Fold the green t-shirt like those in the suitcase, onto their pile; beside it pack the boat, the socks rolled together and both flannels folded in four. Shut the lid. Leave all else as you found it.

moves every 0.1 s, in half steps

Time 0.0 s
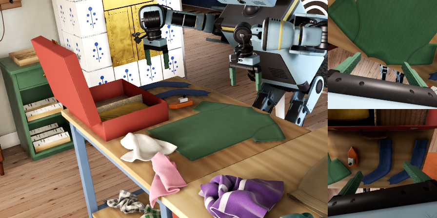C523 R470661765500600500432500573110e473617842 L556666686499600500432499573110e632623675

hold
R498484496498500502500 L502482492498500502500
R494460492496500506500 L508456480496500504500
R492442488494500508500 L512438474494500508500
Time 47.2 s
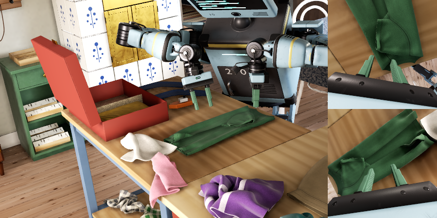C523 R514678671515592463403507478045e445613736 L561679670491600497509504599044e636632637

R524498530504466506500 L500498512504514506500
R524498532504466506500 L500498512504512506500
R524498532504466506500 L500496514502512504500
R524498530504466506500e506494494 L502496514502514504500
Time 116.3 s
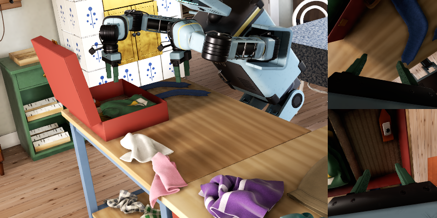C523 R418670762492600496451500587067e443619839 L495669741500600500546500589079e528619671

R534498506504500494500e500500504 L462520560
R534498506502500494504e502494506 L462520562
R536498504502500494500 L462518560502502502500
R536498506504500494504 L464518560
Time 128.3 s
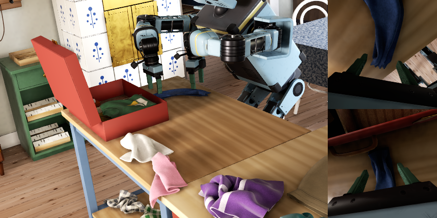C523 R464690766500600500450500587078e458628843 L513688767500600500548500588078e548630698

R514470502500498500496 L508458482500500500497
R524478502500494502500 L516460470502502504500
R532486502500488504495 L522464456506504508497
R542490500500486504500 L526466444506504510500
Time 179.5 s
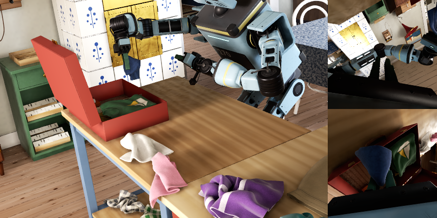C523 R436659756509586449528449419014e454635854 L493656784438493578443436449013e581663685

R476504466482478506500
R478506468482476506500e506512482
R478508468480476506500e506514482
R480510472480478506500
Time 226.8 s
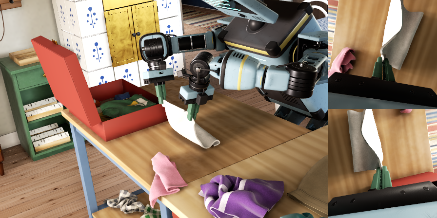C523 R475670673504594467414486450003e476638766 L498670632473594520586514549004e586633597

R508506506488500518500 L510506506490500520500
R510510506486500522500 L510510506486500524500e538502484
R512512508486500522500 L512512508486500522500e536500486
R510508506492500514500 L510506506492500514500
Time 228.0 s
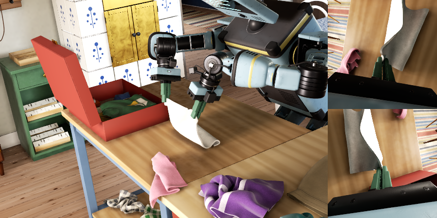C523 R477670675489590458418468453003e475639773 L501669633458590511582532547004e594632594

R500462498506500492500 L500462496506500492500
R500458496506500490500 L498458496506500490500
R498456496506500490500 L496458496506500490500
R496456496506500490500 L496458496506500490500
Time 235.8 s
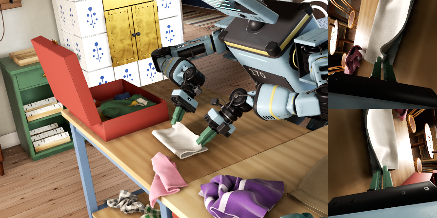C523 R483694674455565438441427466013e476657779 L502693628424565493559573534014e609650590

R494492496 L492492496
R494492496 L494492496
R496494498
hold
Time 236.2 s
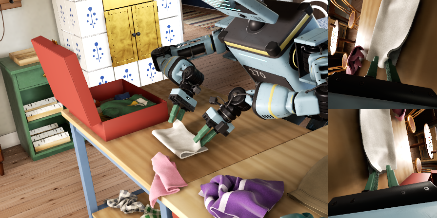C523 R482693674455565438441427466022e476656778 L501692627424565493559573534021e608649590

R504498504 L506498502
R510498508 L512498504
R512496510 L516498504
R512496510 L516498506
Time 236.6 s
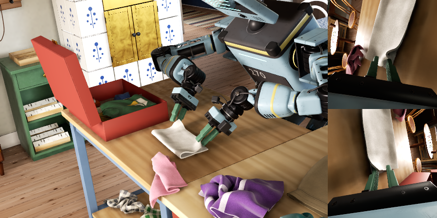C523 R484692675455565438441427466022e476656779 L504692628424565493559573534021e610649590

R512498508 L514496506
R514496508 L514494506
R518488510 L520488508
R522480514 L524480508
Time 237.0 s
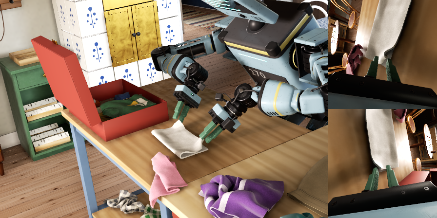C523 R488690677455565438441427466022e476655780 L508690630424565493559573534021e612648589

R526476516 L526476510
R524478514 L526478510
R514488508 L516486506
hold
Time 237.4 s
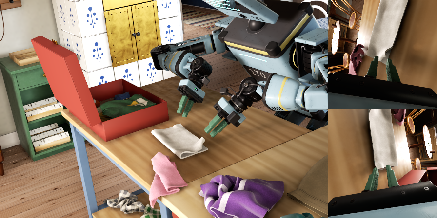C523 R492687680455565438441427466022e476654780 L512686631424565493559573534021e616647589

hold
hold
R500488496500508490505 L504492494502500496503
R500480492500516480509e500484478 L508482486506500490504
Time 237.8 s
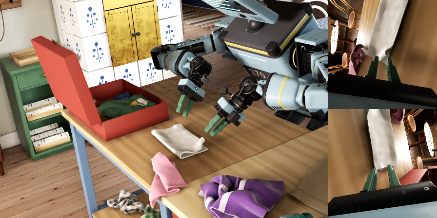C523 R492686679456566439438429468027e476653779 L512685631425566493560572534021e616646589

R498476490502520478500e498480474 L510478482508502488500
R498478490502520478505e500484474 L510480482510502488500
R498478490500520476500 L510480482510502490500
R498476490500520476504 L508478482508502490504
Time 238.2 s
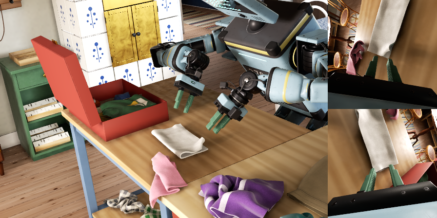C523 R491680677460575447421443479040e476650774 L515680626431573499567564539029e620642588

R500480488500520478500 L508482484508502488500
R498482486500520478500 L506484484508500488500
R496486482500524480500 L504488486508500490500
R492490480502530484505 L502492488506500490500
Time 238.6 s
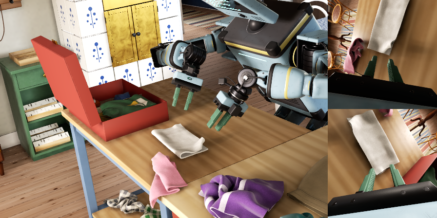C523 R490677674464581454410456494045e476649768 L516677623437578504572556542029e621639588

R492494478502532486500 L500496488506500490500e494488500
R492496476502532484500 L498498490506500492500e494490500
R492496476502532484500 L498498492504500492500e494490500
R494496476502532486504 L498498492504500490500e490494500
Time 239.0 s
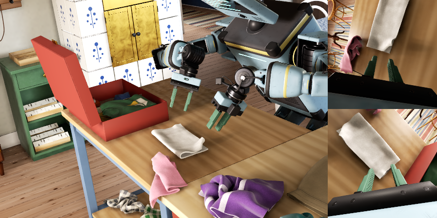C523 R489676669464586463407466513045e478648758 L516676621442581506575550543029e619637588

R494498476502532486500 L498498490506500490500
R494498476502532484500 L500500490506500490500
R494496476500532484500 L498498490504500492500
R494496476500532486505 L498498492504500492500
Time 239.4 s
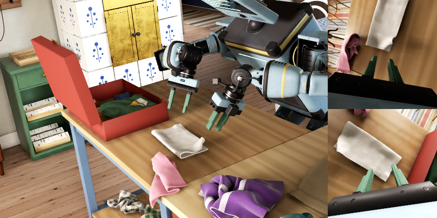C523 R487675664466590473409476535049e482647749 L515676619448585510578543545029e617636589

R494498476502532486500 L498498492506500490500
R494496476502532486500 L498498490506500490500
R494496476502532484500e518486466 L498498490506500492500
R494496474500532484504e516476470 L498496490506500492500
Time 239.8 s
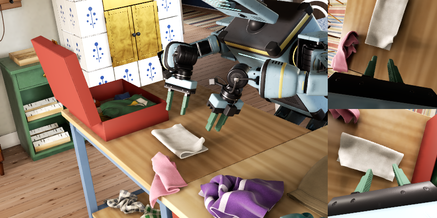C523 R486675658473595483420487558058e485646741 L515675617455588514581534547029e615636589

R496496474500532486500 L500498490504500490500
R496496474502532486503 L498498492504500490500
R496496474502532484500 L498498490506500492500
R496496476502532484500 L498496490506500492500
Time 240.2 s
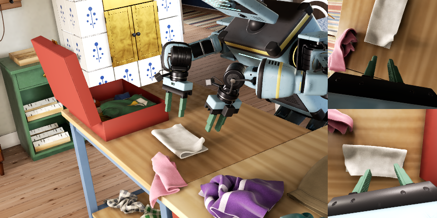C523 R485674652481598490435495576061e490642733 L515675615461590517583527548029e612635589

R494496476500532486500 L500498492504500490500
R494494474500532486504 L498498492504500490500
R496496474502530484500 L498498490506500492500
R498496474502528486500 L498496490506500492500
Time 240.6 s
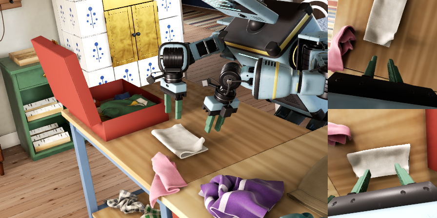C523 R484673647491599495455500589065e497640724 L514674613467592521585519549029e609635590

R498496484500518492500
L500500498
hold
hold
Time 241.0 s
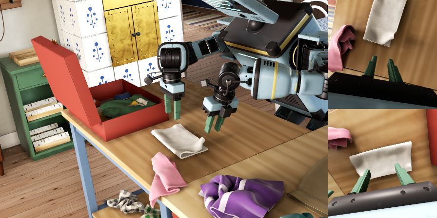C523 R483673646493600496459501591065e500638721 L514674612469592522585518549029e608635590

R504528498500500500497
R506556498500500500494
R506568500
R506566502502500498496
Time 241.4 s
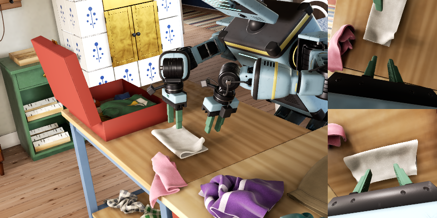C523 R485684646493600496459501591055e499644722 L514674612468592522585518549029e608635590

R510564500e498530506
R510560498
R504544500
R500526500
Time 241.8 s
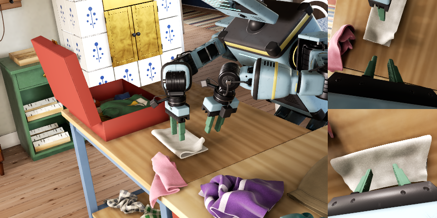C523 R486695646494600497459501591055e499650723 L514674612468592522585518549029e608635590

R500516500
R502514500
R500516500
R500514500
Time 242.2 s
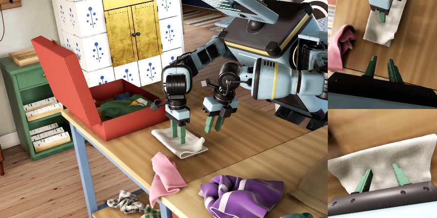C523 R486698645494600496459501591055e499652723 L514674612468592522585518549029e608635590

R500510500
hold
hold
R500506500500500500492
R502506502500500500490
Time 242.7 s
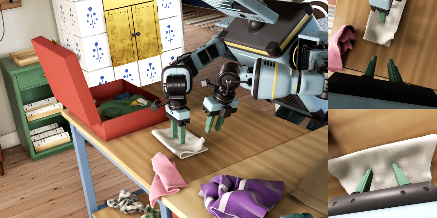C523 R486698645493600496459501591046e499653724 L514674612468592522585518549029e608635590

R502506502500500500490
R502506502500500498490
R502506502
R502506502502502500490
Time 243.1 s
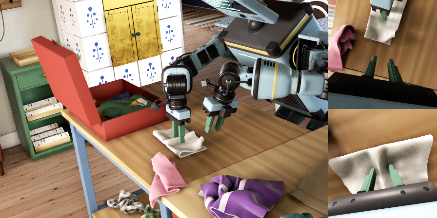C523 R487698646494600496459501591029e498653724 L514674612468592522585518549029e608635590

R504506502502502500490
R504506502500500500493
R504506504
R502506504500500500492
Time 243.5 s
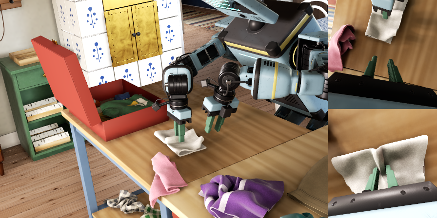C523 R488698646493600496459501591015e498653724 L514674612468592522585518549029e608635590

R502506502
R502506502502500498493
R504506502502500498493
R504506502500500500495
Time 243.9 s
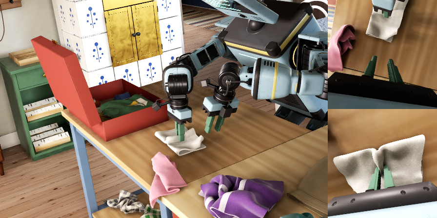C523 R488698646494600496460501591010e498654725 L514674612468592522585518549029e608635590

R504506502500500500495
R502506502500500500495
L500500500
hold
hold
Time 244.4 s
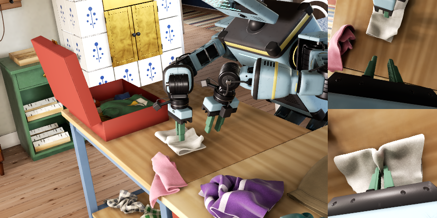C523 R488698647493600496459501591009e498654725 L514674612468592522585518549029e608635590

R502490504
R504472506
R504462506
R504460506
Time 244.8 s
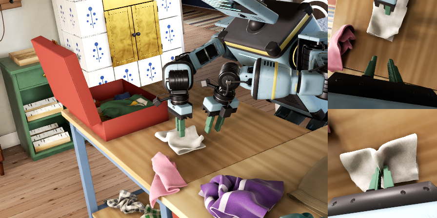C523 R489693648494600496460501591009e497652726 L514674612468592522585518549029e608635590

R504460506
R504460506
R504460508
R502462510e492474504
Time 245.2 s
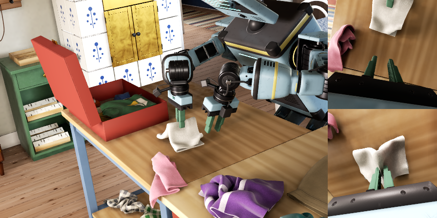C523 R490685649494600496460501591009e496648726 L514674612468592522585518549029e608635590

R502462512502498498500e490464508
R504462512502496498500e490464512
R504462514502494498500e490462512
R504462516502494498500e490462514
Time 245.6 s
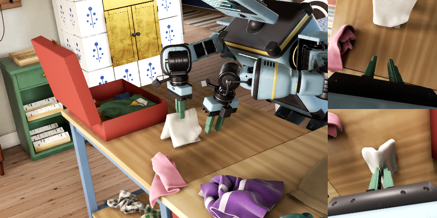C523 R490677652494600497457500590009e494641728 L514674612468592522585518549029e608635590

R504462518500494498500e488464514
R504464518502494498500e490460518
R502464518502494498500e492460516
R504462516502494498500e496460514
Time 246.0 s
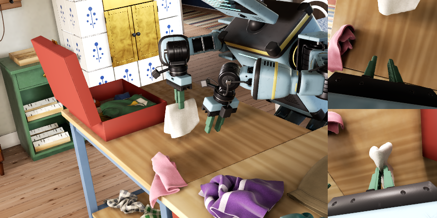C523 R491669655496600498454500589009e491632732 L514674612468592522585518549029e608635590

R504462516502494498500e496466516
R504466516500494498500e494470516
R502480510e496482510
hold
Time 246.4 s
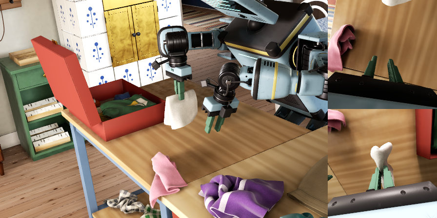C523 R492662658497600498450500587009e491626735 L514674612468592522585518549029e608635590

hold
R500502500
hold
R500500502 L500498502
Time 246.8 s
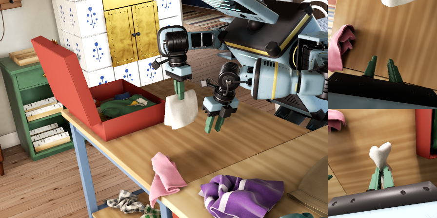C523 R492662659497600498451500587009e491626735 L514674612468592522585518549029e608635590

R506500518e490492518 L504490510504500502500e500500500
R512500538e478484538 L510480520508502504500e514492498
R516498550500498500500e474488548 L514474526510502506500
R516500552e476494544 L514472530510502506500
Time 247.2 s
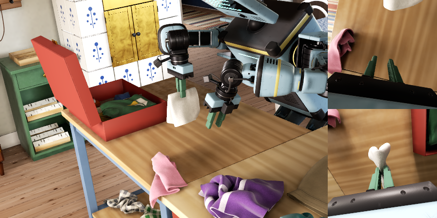C523 R494662665497600498450500587009e487624741 L516671616466590526585518549029e610634589

R516500550e480490542 L512474528510502506500
R516500548e484482542 L510474528510502506500
R516500548e484486546 L512474528510502506500
R516500550 L514472528510502506500
